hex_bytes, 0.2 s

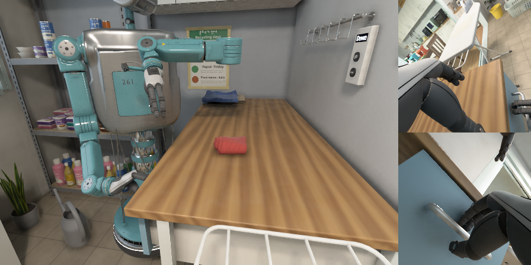R -162 422 559, 86 44 -26, 42 -90 -13, 31, tips 15 24 124, 21 70 126, 4 69 125. L -138 162 617, 5 99 -13, -35 14 93, 96, tips 15 12 123, 21 -106 124, 4 -106 125. Base. Camera 1163, -1 36 93, 100 2 0

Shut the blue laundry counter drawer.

801806806800800800AA78008008008027F4801800800800800800800800800800000800800800800800800800800800800800800
